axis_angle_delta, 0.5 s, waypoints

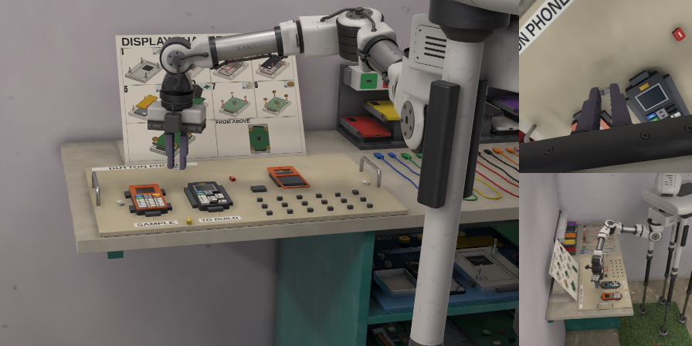R 812 82 56, 1 0 -100, -78 -63 0, 14. Base. Camera -525 1120 633, 68 -65 -33, -68 -73 3

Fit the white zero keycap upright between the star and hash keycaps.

position: -12.7 2.4 -0.4; rotation: 0.01 0.02 1.00 19.5; gripper: 0.9
base: 0.0 0.0 0.0
